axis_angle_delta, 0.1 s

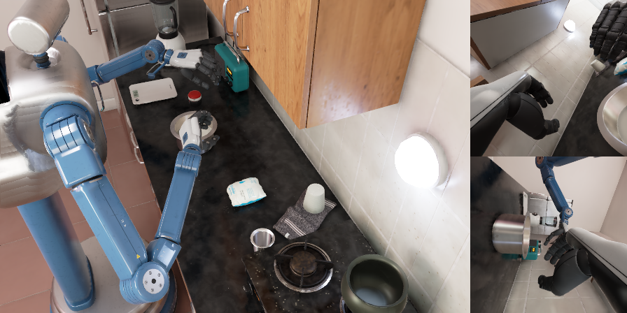R 561 -24 185, 81 43 -41, -31 89 33, 44, tips 21 34 176, 29 99 178, 6 99 178, -18 100 173, -39 106 155. L 653 233 227, 59 -28 -76, -52 59 -62, 44, tips 22 -34 176, 30 -98 178, 6 -99 178, -18 -100 173, -39 -105 155. Camera 183 -1382 1406, 24 68 -70, 93 -36 -3

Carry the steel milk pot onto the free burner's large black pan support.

right position: -0.9 1.6 -0.9; rotation: 0.07 0.67 -0.74 1.0; gripper: 4.1; thumb: 0.0 0.0 0.0; index: 0.0 0.0 0.0; middle: 0.0 0.0 0.0; ring: 0.0 0.0 0.0; little: 0.0 -0.3 0.1
left position: -3.7 1.4 -1.9; rotation: 0.62 -0.38 -0.68 7.4; gripper: 4.4; thumb: 0.0 0.0 0.0; index: 0.0 0.0 0.0; middle: 0.0 0.0 0.0; ring: 0.0 0.0 0.0; little: 0.0 0.2 0.0
